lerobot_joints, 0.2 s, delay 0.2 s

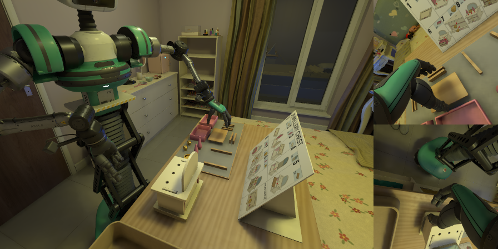R joints 27 60 -43 122 65 -81 -125, 390 -207 154, 66 9 -75, -74 23 -63, 24, tips 15 27 124, 24 66 125, 6 66 125, -10 40 66, -21 39 60. L joints 39 84 -70 113 31 -45 73, 420 394 114, 0 2 -100, -96 -27 -1, 92, tips 15 7 124, 21 -100 126, 4 -101 125, -12 -101 122, -28 -100 104. Torso joints 398. Base. Camera 840 -406 575, -55 69 -46, 78 62 -1
{"right_j1.pos": 26.5, "right_j2.pos": 60.1, "right_j3.pos": -43.1, "right_j4.pos": 121.9, "right_j5.pos": 65.2, "right_j6.pos": -80.9, "right_j7.pos": -124.7, "right_grip.pos": 25, "right_thumb_x.pos": 15.3, "right_thumb_y.pos": 27.3, "right_thumb_z.pos": 124.4, "right_index_x.pos": 23.6, "right_index_y.pos": 66.2, "right_index_z.pos": 125.3, "right_middle_x.pos": 6.2, "right_middle_y.pos": 66.3, "right_middle_z.pos": 125.1, "right_ring_x.pos": -9.9, "right_ring_y.pos": 40.1, "right_ring_z.pos": 66.4, "right_little_x.pos": -20.8, "right_little_y.pos": 39.1, "right_little_z.pos": 59.8, "left_j1.pos": 38.6, "left_j2.pos": 84.3, "left_j3.pos": -69.8, "left_j4.pos": 113.4, "left_j5.pos": 30.8, "left_j6.pos": -44.8, "left_j7.pos": 73.1, "left_grip.pos": 96, "left_thumb_x.pos": 15.0, "left_thumb_y.pos": 7.0, "left_thumb_z.pos": 124.0, "left_index_x.pos": 20.8, "left_index_y.pos": -99.9, "left_index_z.pos": 125.7, "left_middle_x.pos": 4.2, "left_middle_y.pos": -100.7, "left_middle_z.pos": 125.4, "left_ring_x.pos": -12.3, "left_ring_y.pos": -101.5, "left_ring_z.pos": 122.0, "left_little_x.pos": -28.0, "left_little_y.pos": -99.8, "left_little_z.pos": 104.3, "t1.pos": 397.6, "forward.pos": 0.0, "left.pos": 0.0, "turn_left.pos": 0.0}

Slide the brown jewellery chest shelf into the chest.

{"right_j1.pos": 15.1, "right_j2.pos": 64.8, "right_j3.pos": -49.4, "right_j4.pos": 135.0, "right_j5.pos": 34.8, "right_j6.pos": -68.8, "right_j7.pos": -113.1, "right_grip.pos": 25, "right_thumb_x.pos": 15.5, "right_thumb_y.pos": 27.0, "right_thumb_z.pos": 124.2, "right_index_x.pos": 23.6, "right_index_y.pos": 65.9, "right_index_z.pos": 125.3, "right_middle_x.pos": 6.2, "right_middle_y.pos": 66.2, "right_middle_z.pos": 125.2, "right_ring_x.pos": -10.8, "right_ring_y.pos": 40.2, "right_ring_z.pos": 66.0, "right_little_x.pos": -20.4, "right_little_y.pos": 39.1, "right_little_z.pos": 59.8, "left_j1.pos": 34.8, "left_j2.pos": 83.7, "left_j3.pos": -71.8, "left_j4.pos": 105.0, "left_j5.pos": 27.4, "left_j6.pos": -35.3, "left_j7.pos": 74.4, "left_grip.pos": 97, "left_thumb_x.pos": 14.9, "left_thumb_y.pos": 7.1, "left_thumb_z.pos": 124.0, "left_index_x.pos": 20.9, "left_index_y.pos": -100.2, "left_index_z.pos": 125.0, "left_middle_x.pos": 4.2, "left_middle_y.pos": -100.7, "left_middle_z.pos": 125.4, "left_ring_x.pos": -12.2, "left_ring_y.pos": -101.2, "left_ring_z.pos": 122.0, "left_little_x.pos": -28.0, "left_little_y.pos": -99.9, "left_little_z.pos": 104.2, "t1.pos": 397.6, "forward.pos": 0.0, "left.pos": 0.0, "turn_left.pos": 0.0}
